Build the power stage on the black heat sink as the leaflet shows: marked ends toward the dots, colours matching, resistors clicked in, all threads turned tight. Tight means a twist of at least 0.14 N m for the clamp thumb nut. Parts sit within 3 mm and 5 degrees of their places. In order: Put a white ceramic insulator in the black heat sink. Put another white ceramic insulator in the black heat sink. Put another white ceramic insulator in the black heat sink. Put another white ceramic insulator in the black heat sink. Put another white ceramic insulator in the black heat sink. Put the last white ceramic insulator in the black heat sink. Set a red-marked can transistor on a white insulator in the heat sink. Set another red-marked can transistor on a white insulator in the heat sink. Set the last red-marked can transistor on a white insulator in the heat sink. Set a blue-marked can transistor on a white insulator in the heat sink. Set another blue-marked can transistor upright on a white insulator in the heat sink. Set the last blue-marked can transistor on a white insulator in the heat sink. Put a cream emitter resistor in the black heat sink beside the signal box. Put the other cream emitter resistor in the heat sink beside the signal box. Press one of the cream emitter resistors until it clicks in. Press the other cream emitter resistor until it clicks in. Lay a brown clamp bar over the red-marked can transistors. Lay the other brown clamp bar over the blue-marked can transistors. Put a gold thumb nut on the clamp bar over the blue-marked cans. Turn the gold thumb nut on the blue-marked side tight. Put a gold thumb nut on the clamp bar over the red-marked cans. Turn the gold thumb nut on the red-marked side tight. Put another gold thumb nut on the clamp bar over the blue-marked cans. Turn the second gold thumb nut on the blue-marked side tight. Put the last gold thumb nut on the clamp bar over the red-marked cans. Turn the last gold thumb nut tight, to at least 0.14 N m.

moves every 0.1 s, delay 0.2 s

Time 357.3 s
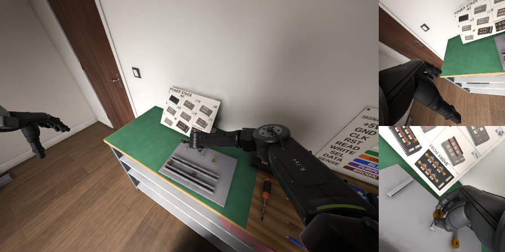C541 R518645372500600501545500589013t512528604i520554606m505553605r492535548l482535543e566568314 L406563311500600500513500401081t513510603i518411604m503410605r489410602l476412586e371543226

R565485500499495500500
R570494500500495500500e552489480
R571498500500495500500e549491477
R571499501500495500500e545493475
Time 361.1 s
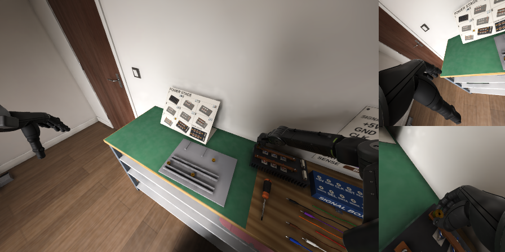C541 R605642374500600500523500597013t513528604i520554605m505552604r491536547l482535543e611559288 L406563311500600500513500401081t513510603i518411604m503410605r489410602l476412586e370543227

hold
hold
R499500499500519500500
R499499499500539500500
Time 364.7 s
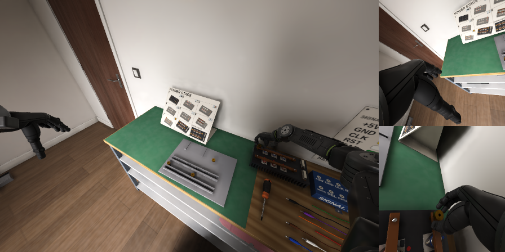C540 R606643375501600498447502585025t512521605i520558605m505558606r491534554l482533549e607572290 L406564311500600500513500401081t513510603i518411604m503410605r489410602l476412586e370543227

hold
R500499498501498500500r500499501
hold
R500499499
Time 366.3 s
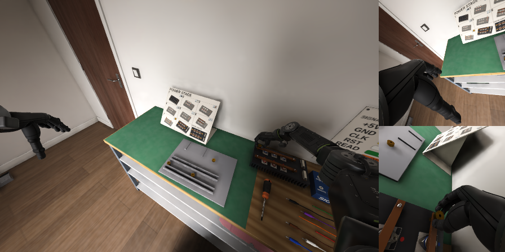C541 R605643375500600500433500574015t513525604i520551605m506552605r491534554l482533548e604575292 L406564311500600500513500401081t513510603i518411604m503410605r489410602l476412586e370544226

R500499499499533499500t501510498r500500498
R500499499500546500500m500494498r500500498l500500498
R500499498501548500500t501512497i499494498r500500498
R499499498502546501500t501513496i499493497m500493497r500500498l501501498
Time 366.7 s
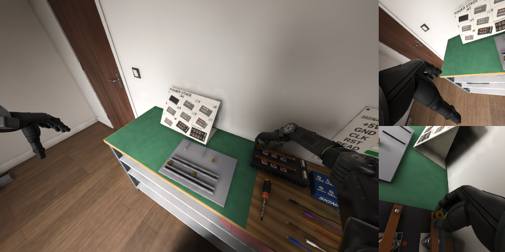C541 R606643375501600498457502590014t513525605i520552606m505551606r491534552l482533546e610571287 L406564311500600500513500401081t513510603i518411604m503410605r489410602l476412586e371544226

R498500498501545501500t501514495i499492497m500492496r500500498
R499499499501547501500t501514496r500501498l500501498
R499499499501550500500m499490496r500501498
R500498500502555499500t502512496i498493498
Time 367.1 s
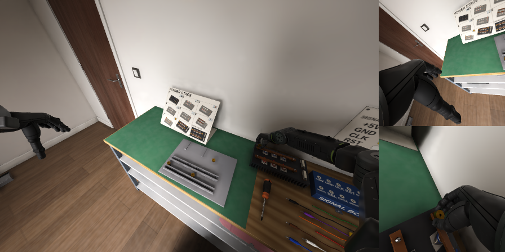C541 R605644374500600498509502600013t512526604i521551605m506553606r492534549l482534544e612565285 L406564311500600499513499401081t513510603i518411604m503410605r489410602l476412586e370543226

R501498500502561499500
R501498500501566498500
R501498500501568499500r500501499l500501499
R500499499500569499500e452512540
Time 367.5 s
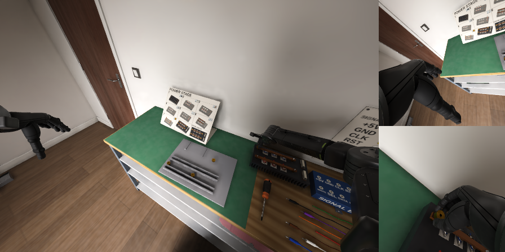C541 R605644375499600500569501572013t512526604i520550605m505552606r492534548l482535543e607567291 L406564311500600500513500401081t513510603i518411604m503410605r489410602l476412586e370544226

R499499498499568499500e440507545
R499498498499553499500t502514496i499495498r500501499
R498497498499531499500
hold
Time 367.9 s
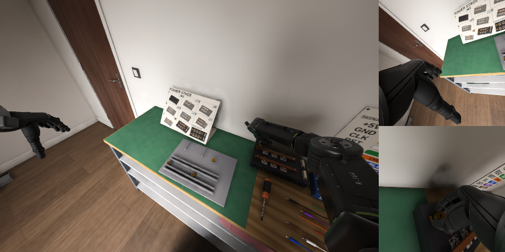C541 R606643375499600500600501505013t512525604i520550605m505551606r492535547l482536543e592570303 L406563311500600500513500401081t513510603i518411604m503410605r489410602l476412586e371543226

hold
hold
hold
Rt501509498i499496499m500494498e496496502
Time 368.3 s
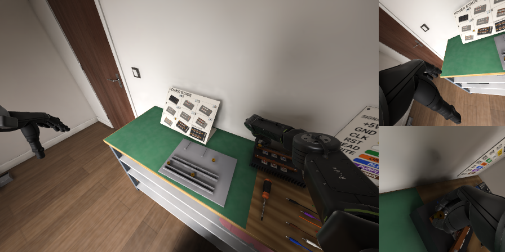C541 R605643375500600500600500494013t513526604i520550605m505552606r492536547l482536542e588570305 L406563311500600500513500401081t513510603i518411604m503410605r489410602l476412586e370543226

R498498498500496500500t500502500i500499500m500498500
R499498498500484500500t500499500i500501500m500501500e513487496
R499498498500469500500t500498500
R500499498500452500500t500498499i500501499m500501499
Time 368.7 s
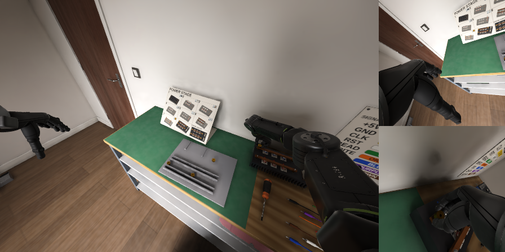C541 R605643375500600500600500500015t513525605i520552606m505553607r492536547l482536542e589569305 L406563311500600500513500401081t513510603i518411604m503410605r489410602l476412586e370543226

R500500498500440500500t500497499i500502499m500502499
R500500497500433500500t500496500i500505500m500505499r500500501l500500501
R500499497500431500500r500497503l501498503
R500499497500434500500t500499501i500504501m501503500r500498505l501498505
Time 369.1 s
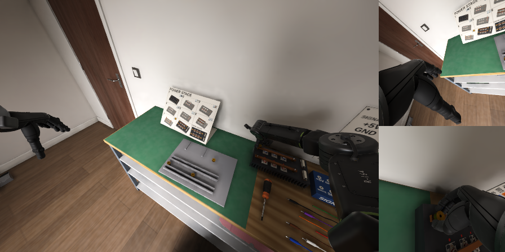C541 R605643375500600500581500559021t513522604i520554605m505556606r492536547l482536543e603564296 L406563311500600500513500401081t513510603i518411604m503410605r489410602l476412586e371543226

R501499498500439501500m501500499r500499503l500499503
R501499498500445501500r500500502l500498503
R502498500501451501500m500499500r500501503l500499502
R502497501502456500500l501499502
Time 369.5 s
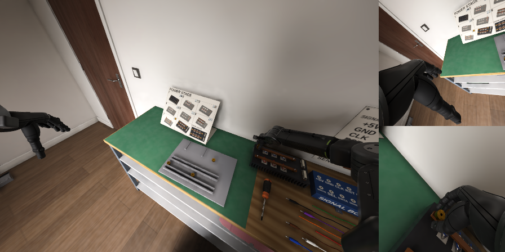C541 R605644374500600498521502598025t513521605i520558606m505558605r492534551l482533547e611562288 L406563311500600500513500401081t513510603i518411604m503410605r489410602l476412586e370543227

R503497502502459500500r500500503
R502498501502455500500l500500501e491532502
R501498500501447501500l500500501
R500500498501451502500r500500501
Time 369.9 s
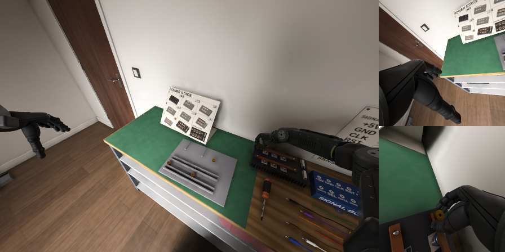C541 R606643375501600498471502596025t513521605i520558606m505558606r492534555l482532549e611567287 L406563311500600500513500401081t513510603i518411604m503410605r489410602l476412586e370543227

R498500497502468502500
R497499498502485501500
hold
R500498498
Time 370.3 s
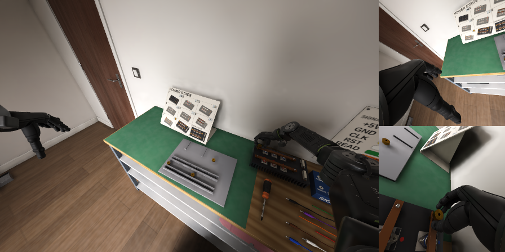C541 R605643375500600500434500575025t513521605i520558606m505558606r492534555l482532550e604575292 L406563311500600499513499401081t513510603i518411604m503410605r489410602l476412586e370543226

hold
Rt500504500i500496500m500497500
Rt500506500i500494500m500494500
Ri500494500
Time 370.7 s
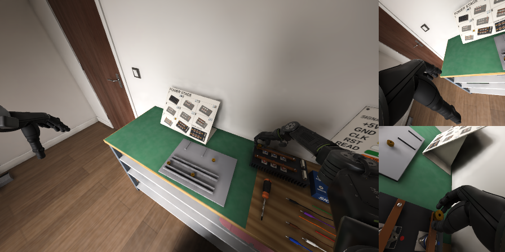C541 R605643375500600500433500574023t513521605i520557606m505557606r492534555l482532550e603575293 L406563311500600500513500401081t513510603i518411604m503410605r489410602l476412586e370543227

Rt500501500i500494500m500494500
Ri500493500m500494500
Rt500506498i499497499m500498499
Rt501513497i498496498m500497498r500500498l500501499
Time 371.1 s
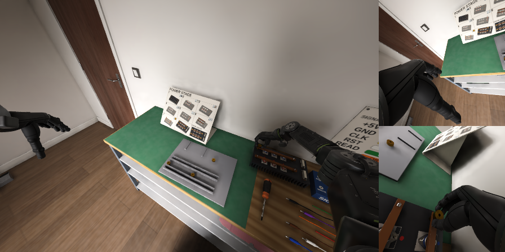C541 R605643375500600500433500574016t513523605i521551606m505552606r492534555l482532550e603575292 L406563311500600500513500401081t513510603i518411604m503410605r489410602l476412586e370543227

Rt502518494i498495497m500495496l501500498
R500499498500503500500t501517495r500500497
R500499499500520500500i499492497m499493497l501500498
R500499500500539499500t500511497i499494498m499494498r500500498l500500498
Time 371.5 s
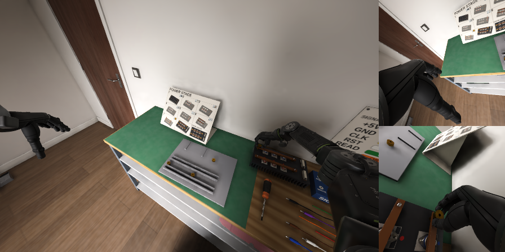C541 R605643375500600500434500575014t513526604i520552606m506552605r492534553l483533548e604575292 L406563311500600500513500401081t513510603i518411604m503410605r489410602l476412586e370543227

R500499499501548500500r500500498l500500498
R499499499502549501500t500513496i499493498r500500498l500500498
R499499499502546501500t500514496m500493497r500500498
R498499499501546501500i498492498r500500498l500501498
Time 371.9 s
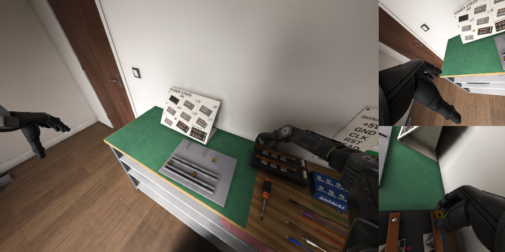C540 R606643375502600499475502597014t513526605i521551605m505552605r492534551l482533546e612569286 L406563311500600500513500401081t513510603i518411604m503410605r489410602l476412586e371543227

R499499499501548501500t502514496m500492497r500500498
R499499500502552500500r500501498
R500498500502558499500t505513496l500501499e485504517
R500498500502563499500
